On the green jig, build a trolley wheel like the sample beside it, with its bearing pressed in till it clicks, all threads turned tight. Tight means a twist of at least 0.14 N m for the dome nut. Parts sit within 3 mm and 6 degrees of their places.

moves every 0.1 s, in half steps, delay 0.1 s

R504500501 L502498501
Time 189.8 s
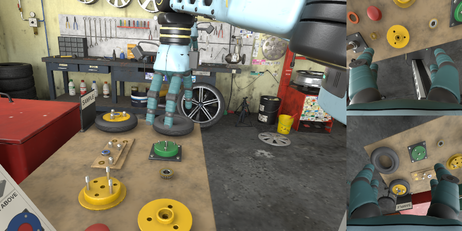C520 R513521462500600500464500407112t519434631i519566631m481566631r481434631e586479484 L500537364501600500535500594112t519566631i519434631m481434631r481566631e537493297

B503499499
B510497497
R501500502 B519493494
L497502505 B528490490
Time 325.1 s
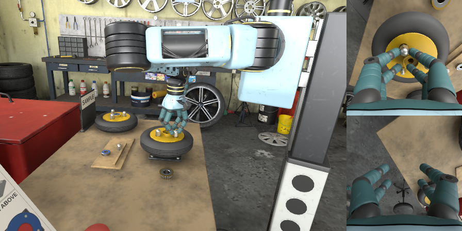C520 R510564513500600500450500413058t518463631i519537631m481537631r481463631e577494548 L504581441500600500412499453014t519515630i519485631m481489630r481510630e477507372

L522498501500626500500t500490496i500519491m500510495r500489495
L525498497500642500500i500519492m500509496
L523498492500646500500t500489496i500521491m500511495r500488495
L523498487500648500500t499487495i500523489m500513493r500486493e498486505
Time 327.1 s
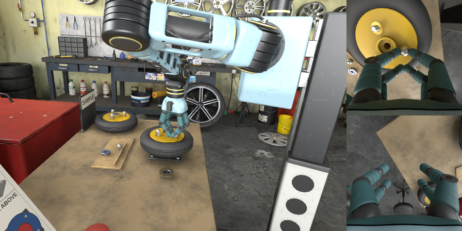C520 R510564513500600500450500413058t518463631i519537631m481537631r481463631e577494548 L504581433501600500584500446013t518515631i519486631m481493628r481506628e478495367

L490498518500650500500i499511496m500503499r500497499
L493498519501642502500i499512495m500504498r500496498
L498498514501600502500i499512495e499490516
Li499512495
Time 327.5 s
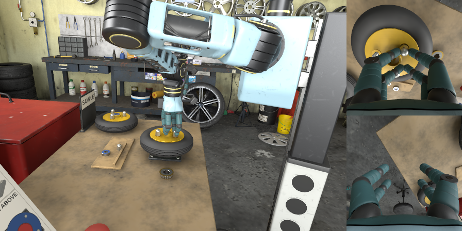C520 R510564513500600500450500413058t518463631i519537631m481537631r481463631e577494548 L502581436500600500509500400013t519515631i519486631m481493628r481506628e478493371

L500498500500518500500i499512495
Li499512496
L501498497i499512495
Lt500494498i499512495
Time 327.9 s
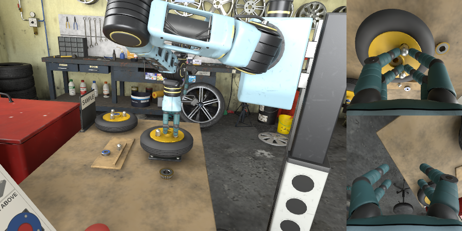C520 R510564513500600500450500413058t518463631i519537631m481537631r481463631e577494548 L502581436500600500501500400013t519515631i519486632m481493628r481506628e478493371

Lt500497499i499506498m500502499r500498499
L501498497500498500500t500501500i500501500m500500501r500501500
L501498497500496500500t500502500i500498500m500498500r500502500
Lt500504500i500496500m500496500r500504500
L504498494500472500500t500506500i500494499m500492500r500509501
L505498487500430500500t500504500m500491502r500510502
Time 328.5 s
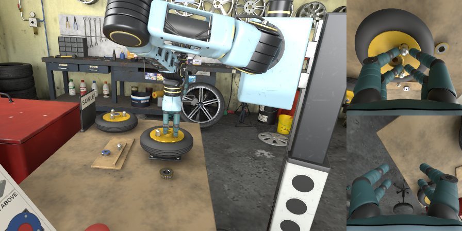C520 R510564513500600500450500413058t518463631i519537631m481537631r481463631e577494548 L502581436500600500506499400021t519519631i519482632m481489629r481510629e478493371

L507498481500388500500i500497499m500492502r500509502
L511500480500364500500m500494502r500506502e501510478
L515500480500356500500m500496501r500504501e501508484
L521500484500354500500i500501500e500508491
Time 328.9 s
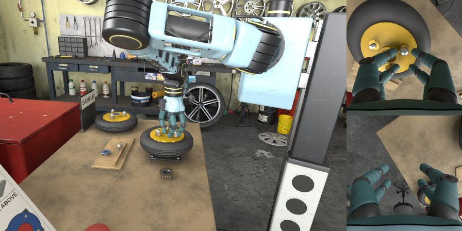C520 R510564513500600500450500413058t518463631i519537631m481537631r481463631e577494548 L503580434500600500561500421026t519521631i519479631m481482631r481518631e478494368

L523500487500352500500e500510496
L525500493500352500500r500501500e498512495
L525500497500352500500e497516499
L525498502500352500500e497516508
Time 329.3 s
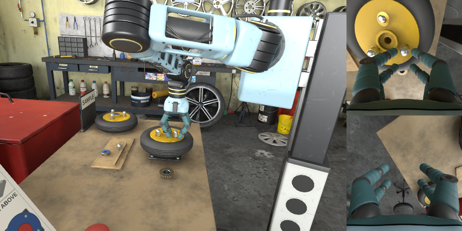C520 R510564513500600500450500413058t518463631i519537631m481537631r481463631e577494548 L506581432500600500600500496025t519521631i519480631m481480631r481520631e478495367

L523498507500352500500e496512515
L521498512502352499500
L518500516500352500500
L514500520500352500500
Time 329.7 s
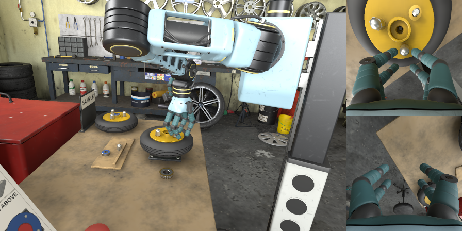C520 R510564513500600500450500413058t518463631i519537631m481537631r481463631e577494548 L510580433500600500567500574025t519521631i519480631m481480631r481520631e478498369

L507500521500352500500e496518520
L504500523500352500500e496514520
L499500522500352500500e496516515
L495498522500352500500e497516512
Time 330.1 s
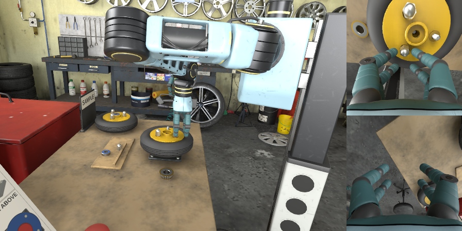C520 R510564513500600500450500413058t518463631i519537631m481537631r481463631e577495548 L511580437500600500487500599025t519521631i519480631m481480631r481520631e477501372

L489500518500352500500e498518510
L485500516500352500500e500516504
L483500510500352500500e501512502
L481500506501352502500
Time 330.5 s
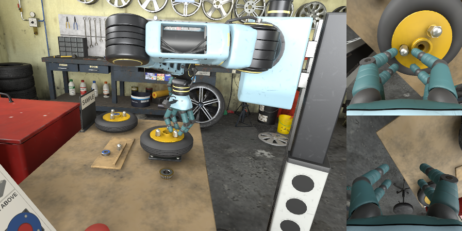C520 R510564513500600500450500413058t518463631i519537631m481537631r481463631e577494548 L509580440500600500416500554025t519521631i519480631m481480631r481520631e477504374

L478498501501352502500
L477498497500352500500
L482500495502378499500
L489500496500424500500
